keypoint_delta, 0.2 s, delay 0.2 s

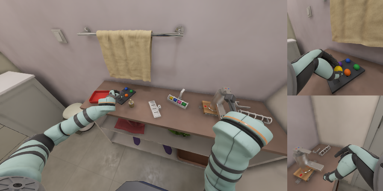R 324 333 192, 19 71 68, 96 1 -28, 40, tips 12 3 105, 13 75 105, 5 36 62. L -180 447 466, 42 70 57, 69 16 -70, 18, tips 13 -23 104, 18 -52 105, 3 -55 105. Base. Camera 520, -4 71 71, 100 6 0

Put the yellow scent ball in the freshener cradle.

R500500500496501502505501499t500500500i500500500m500500500 L580452488490498511512502489t500493498i500505499m500504499 B500500500
